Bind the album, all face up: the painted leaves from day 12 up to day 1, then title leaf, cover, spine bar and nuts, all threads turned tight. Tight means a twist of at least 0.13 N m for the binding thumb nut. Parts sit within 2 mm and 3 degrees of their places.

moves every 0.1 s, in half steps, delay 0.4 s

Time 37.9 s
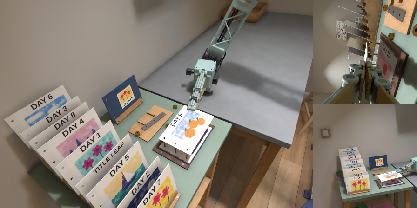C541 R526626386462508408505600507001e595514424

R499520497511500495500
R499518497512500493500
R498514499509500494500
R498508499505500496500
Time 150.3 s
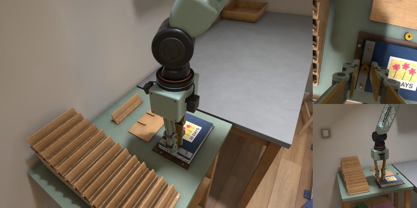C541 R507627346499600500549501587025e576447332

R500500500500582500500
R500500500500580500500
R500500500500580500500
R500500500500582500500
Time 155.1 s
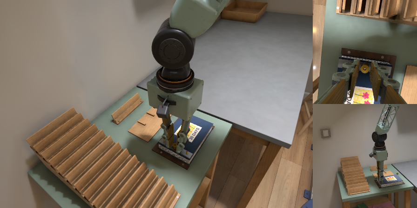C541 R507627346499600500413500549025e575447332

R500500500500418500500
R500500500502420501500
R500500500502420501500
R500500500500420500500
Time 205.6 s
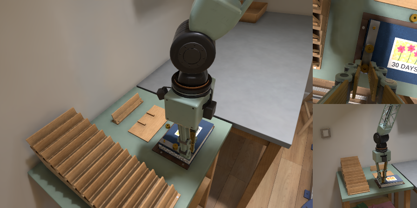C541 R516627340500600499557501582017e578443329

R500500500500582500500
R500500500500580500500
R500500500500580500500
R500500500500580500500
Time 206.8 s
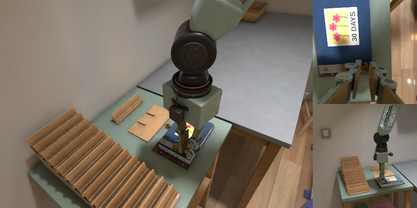C541 R516627340500600500563500422016e578443329

R500500500500580500500
R500500500500580500500
R500500500500580500500
R500500500500580500500
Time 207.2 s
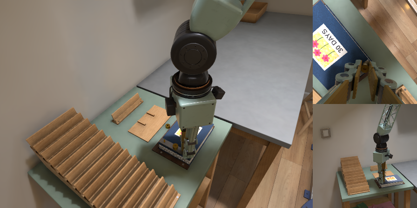C541 R516627340500600500506500400016e578443329

R500500500500582500500
R500500500500582500500
R500500500500580500500
R500500500500580500500
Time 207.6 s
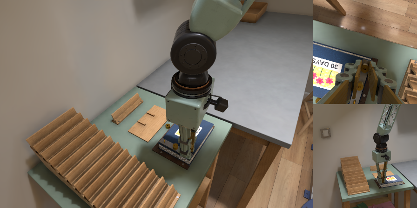C541 R516627340500600500447500415016e578443329

R500500500500580500500
R500500500500582500500
R500500500500582500500
R500500500500580500500
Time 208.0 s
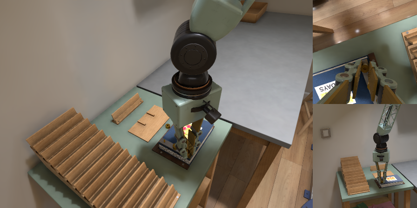C541 R516627340500600500408500461016e578443328

R500500500500580500500
R500500500500580500500
R500500500500580500500
R500500500500582500500
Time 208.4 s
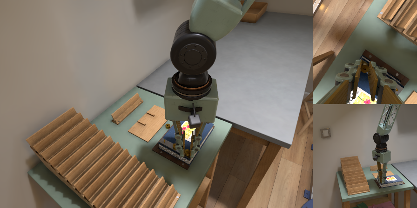C541 R516627340500600500402500522016e578443328

R500500500499582502500
R500500500499580502500
R500500500500580500500
R500500500499566497500
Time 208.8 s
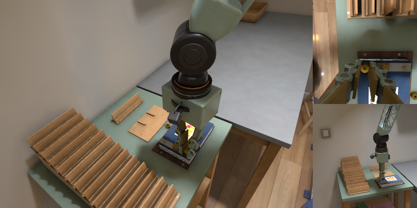C541 R516627340500600500433500574016e578443328

R500500500498534499500
hold
hold
R499500502500464500510
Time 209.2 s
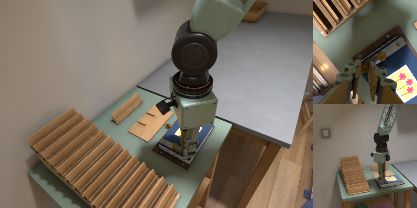C541 R516627340500600500487500599016e578443329

R499500502500430500508
R500500500500420500500
R500500500500420500500
R500500500500418500500
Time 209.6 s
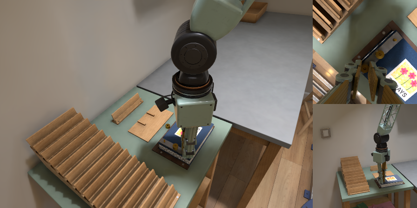C541 R516627340500600499492500600016e578443329

R500500500500418500500
R500500500502420501500
R500500500502420501500
R500500500500420500500
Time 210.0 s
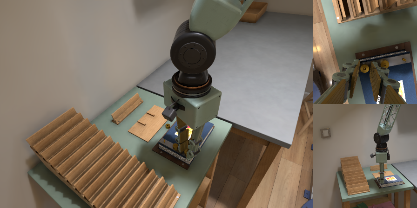C541 R516627340500600499437500578025e578443329

R500500500500420500500
R500498500500420500500
R501498498500420500500
R500500500500420500500
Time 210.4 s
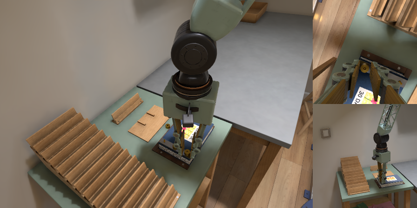C541 R516627340500600500404500526025e578443329

R500500500500420500500
R500500500500420500500
R500500500500420500500
R500500500500418500500
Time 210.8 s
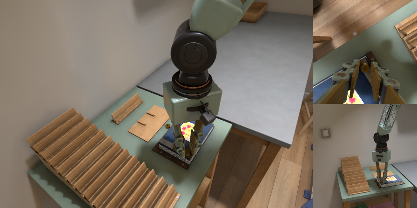C541 R516627340500600500406500466025e578443329

R500500500500418500500
R500500500500420500500
R500500500500420500500
R500500500500420500500
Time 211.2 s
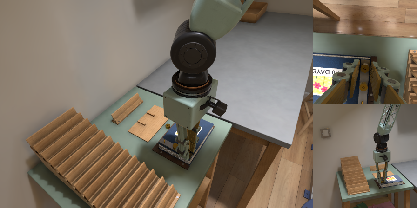C541 R516627340500600500443500418025e578443329

R500500500502420501500
R500500500502420501500
R500500500500420500500
R500500500500420500500
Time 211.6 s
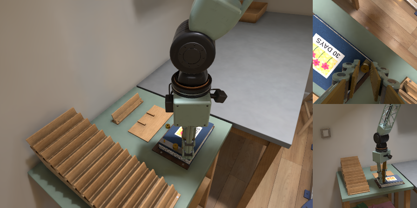C541 R516627340500600499501499400025e578443329

R500500500500418500500
R500500500500420500500
R500500500500420500500
R500500500500420500500
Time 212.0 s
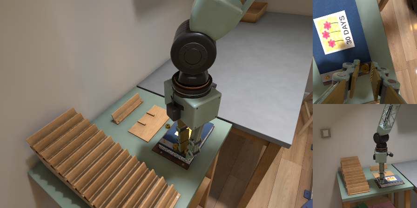C541 R516627340500600500564500423025e578443329

R500500500500420500500
R500500500500420500500
R500500500500418500500
R500500500500420500500
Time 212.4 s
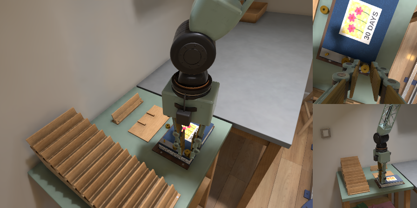C541 R516627340500600500595500468025e578443329

R500500500500420500500
R500500500500420500500
R500500500500420500500
R500500500500420500500
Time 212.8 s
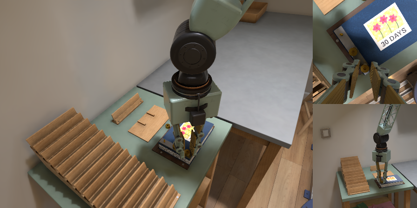C541 R516627340500600500596500528025e578443329

R500500500500440500475
R500500500499500502500
R500500500500556500500
R500500500500580500500
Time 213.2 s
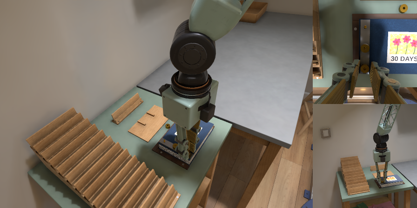C541 R516627340500600500562500578025e578443329

R500500500500584500500
R500500500500582500500
R500500500500582500500
R500500500500582500500
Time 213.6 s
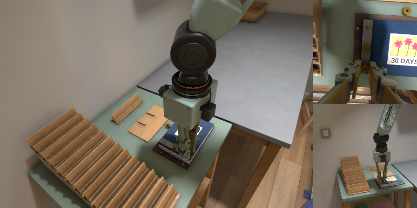C541 R516627340500600500569500572017e578443329

R500500500500582500500
R500500500500580500500
R500500500500580500500
R500500500500580500500
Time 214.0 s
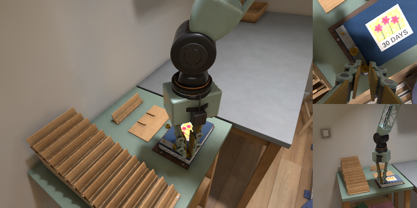C541 R516627340500600500598500517016e578443329

R500500500500580500500
R500500500500582500500
R500500500500580500500
R500500500500580500500
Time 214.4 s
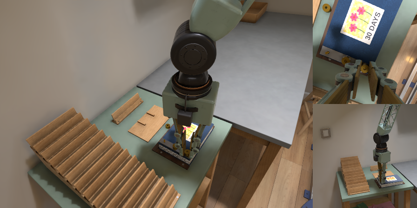C541 R516627340500600500591500458016e578443329

R500500500500582500500
R499500502500582500500
R499500502500580500500
R500500500500580500500
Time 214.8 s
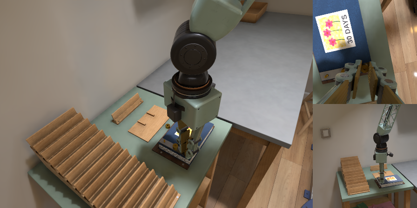C541 R516627340500600500550500413016e578443329

R500500500500580500500
R500500500500580500500
R500500500500580500500
R500500500500582500500
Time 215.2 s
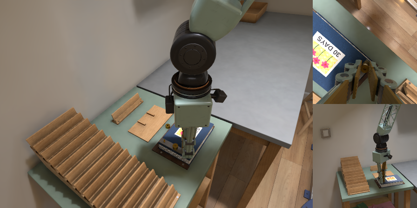C541 R516628340500600500482500402016e578443329

R500500500500582500500
R499500502500580500500
R499500502500580500500
R500500500500582500500
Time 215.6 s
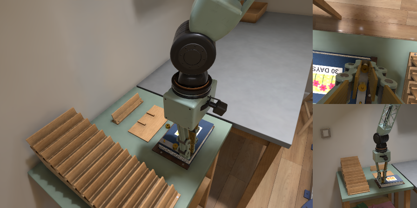C541 R516628340500600500434500425016e578443329

R500500500500580500500
R500500500500580500500
R500500500500580500500
R500500500500582500500
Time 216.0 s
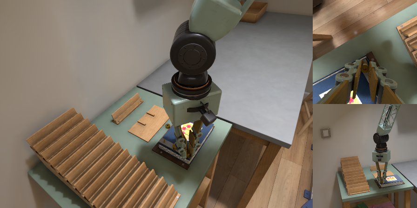C541 R516628340500600500403500477016e578443329

R502500501500582500500
R502500501500580500500
R500500500500580500500
R500500500500582500500
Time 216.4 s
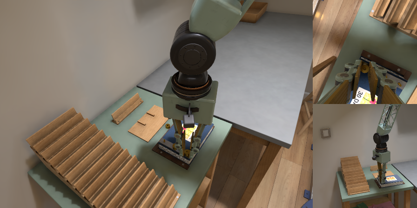C541 R516628340500600500407500537016e578443329

R500500500500580500500
R500500500500580500500
R500500500500566500500
R500500500500534500500
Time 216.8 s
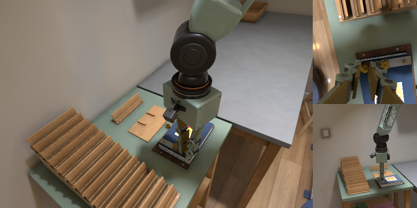C541 R516628340500600500446500584016e578443329

hold
hold
R500500500500466500510
R500500500500432500508
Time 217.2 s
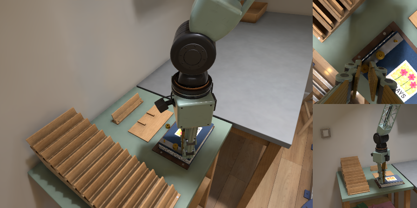C541 R516628340500600500496500600016e578443329

R500500500500420500500
R500500500500420500500
R500500500500418500500
R500500500500420500500
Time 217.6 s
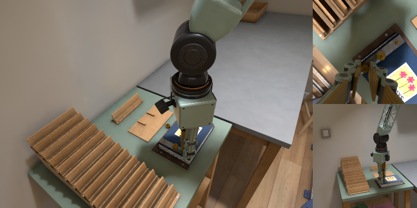C541 R516628340500600500479500598024e578443329

R500500500500420500500
R500500500500420500500
R500498500500420500500
R500498500500420500500
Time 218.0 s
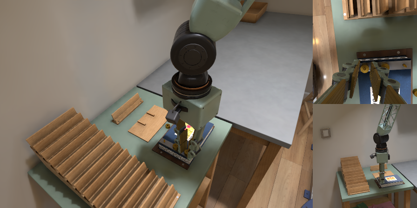C541 R516628340500600500427500568025e578443329

R500500500500422500500
R500502500500422500500
R500500500500420500500
R500498500500420500500
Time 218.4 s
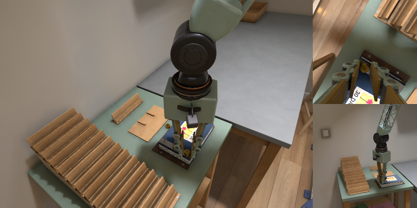C541 R516627340500600500401500513025e578443329

R500500500500420500500
R500500500500420500500
R500500500500420500500
R500500500500420500500
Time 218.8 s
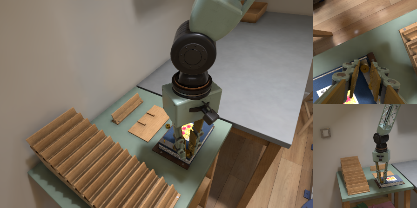C541 R516627340500600500411500454025e578443329

R500500500500420500500
R500500500500420500500
R500500500500420500500
R500500500500420500500
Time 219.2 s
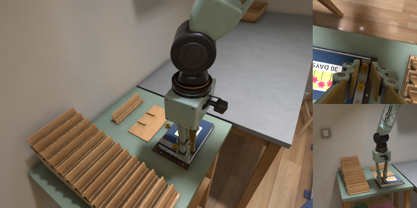C541 R516627340500600500460500408025e578443329

R500500500500420500500
R500500500500420500500
R500500500500420500500
R500500500500420500500
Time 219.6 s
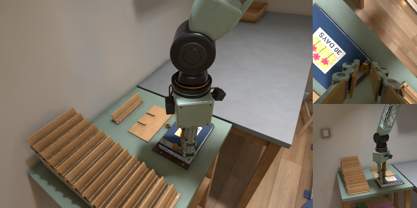C541 R516627340500600500513500401025e578443329

R500500500500422500500
R499500502500422500500
R500500500499420502500
R500500500499420502500
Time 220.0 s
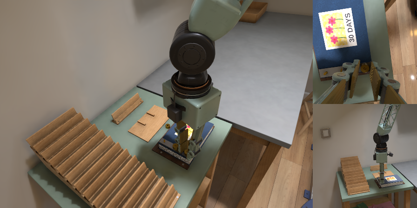C541 R516627340500600500567499426025e578443329

R500500500502420501500
R500500500502420501500
R500500500500420500500
R502500501500420500500
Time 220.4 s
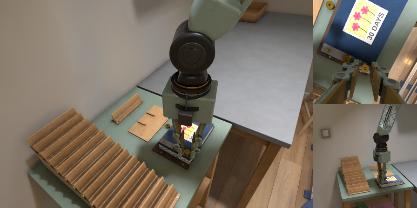C541 R516627340500600499597500478025e578443329

R500500500500428500475
R500500500500482500500
R500500500500546500500
R500500500500578500500
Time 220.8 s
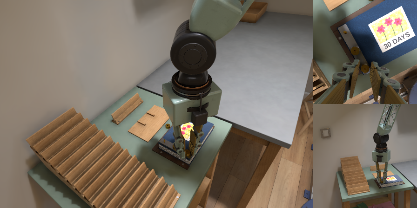C541 R516627340500600500593500538025e578443329

R500500500500584500500
R500500500500582500500
R500500500500582500500
R500500500500580500500
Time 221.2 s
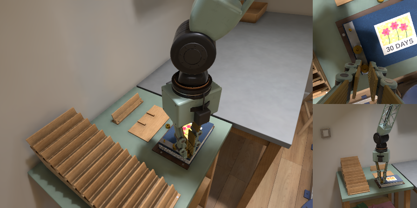C541 R516627340500600500593500536017e578443329

R500500500500580500500
R500500500500580500500
R500500500500582500500
R500500500500582500500
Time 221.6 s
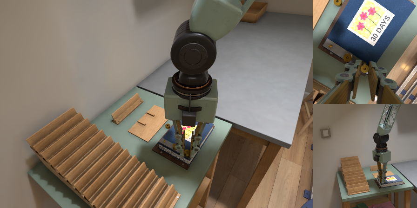C541 R516627340500600500597500475016e578443329

R500500500500580500500
R500500500500580500500
R500500500500580500500
R500500500500580500500
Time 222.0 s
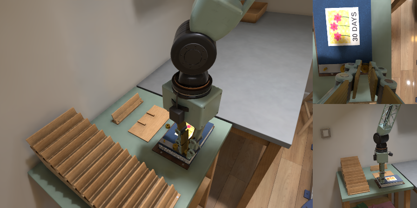C541 R516627340500600500564500423016e578443328

R499500502500582500500
R499500502500582500500
R500500500500582500500
R500500500500580500500
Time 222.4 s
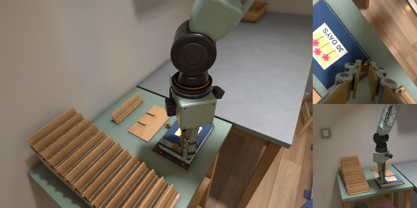C541 R516627340500600500509500400016e578443328

R500500500500580500500
R500500500500582500500
R500500500500582500500
R500500500500582500500
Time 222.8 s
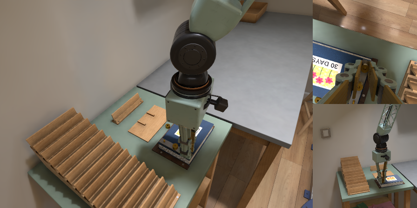C541 R516627340500600500449500414016e578443328

R500500500500580500500
R502500501500582500500
R502500501500582500500
R502500501500582500500
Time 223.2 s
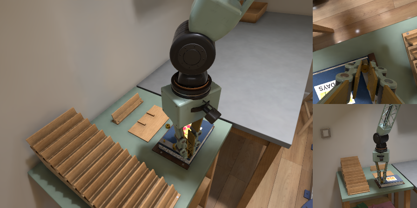C541 R516627340500600500409500459016e578443328

R500500500500582500500
R500500500500582500500
R500500500500584500500
R500500500500584500500
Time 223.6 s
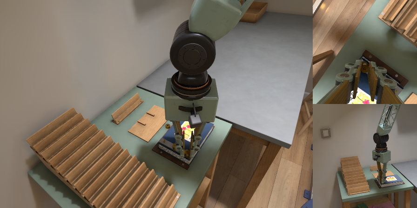C541 R516627340500600500402500519016e578443329

R500500500500582500500
R500500500500582500500
R500500500500574500500
R500500500500546500500
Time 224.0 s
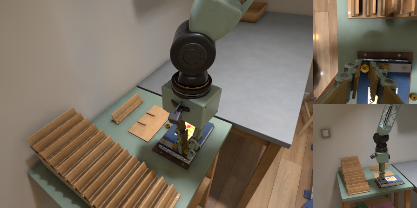C541 R516627340500600500431500573017e578443329

hold
hold
R500500500500504500500
R500500500500520500500
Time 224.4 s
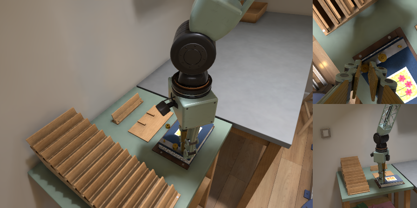C541 R516628340500600500480500598017e578443329

R500500500500534500500
R500500500500528500500
hold
hold
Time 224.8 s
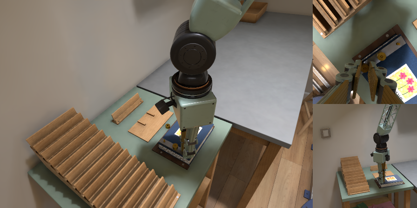C541 R516628340500600500485500599017e578443329

R500500500500500500510
hold
hold
hold
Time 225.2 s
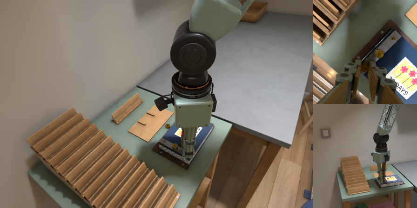C541 R516628340500600500500500600017e578443329

hold
hold
R500482500
R499466502500498500500
R497458508498486499500
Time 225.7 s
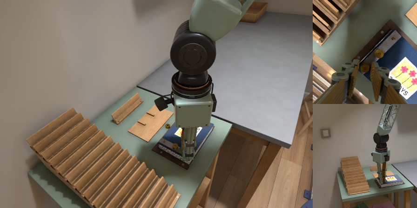C541 R516628340500600500500500600027e578443329

R493466517496472495500
R491478528494454491500
R485488536492440490500
R483498542491432489500
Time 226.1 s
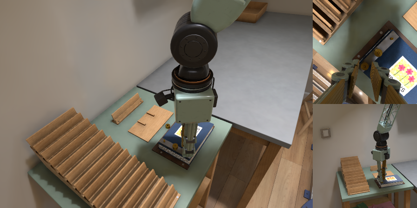C541 R516623340500600500498500600027e580441328

R485502540490430490500
R485502540488430492500
R483502542486432493500
R483502542483432493500
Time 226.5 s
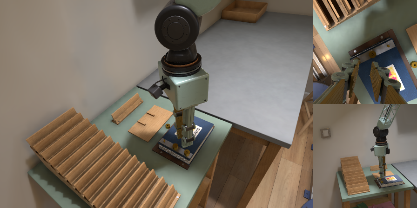C541 R514618346506600496462506592027e581441332

R485502540482432495500
R485502540479432498500
R483502542477430499500
R483502542476430500500
